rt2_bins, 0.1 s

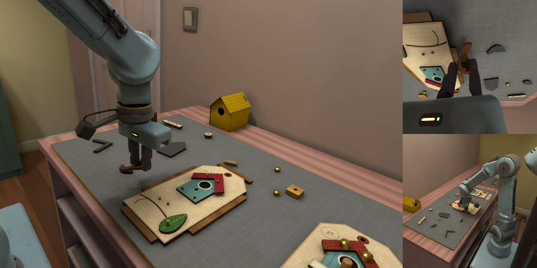R 361 -56 70, -1 0 -100, -16 99 0, 23. Base. Camera 132 -457 332, 65 64 -40, 72 -69 7

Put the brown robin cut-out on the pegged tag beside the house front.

0 128 124 128 128 128 113 255 128 128 128
